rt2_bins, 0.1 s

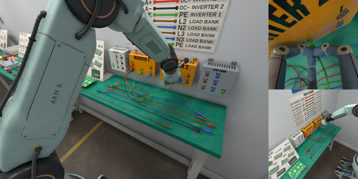R 621 -108 126, 62 1 -79, -69 -48 -55, 0, tips 0 -7 130, 6 3 131, -8 1 131. Camera -2 -275 519, 66 47 -58, 55 -84 -6

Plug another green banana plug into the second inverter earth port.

0 128 128 128 128 128 128 231 128 123 129 133 131 130 123 132 130
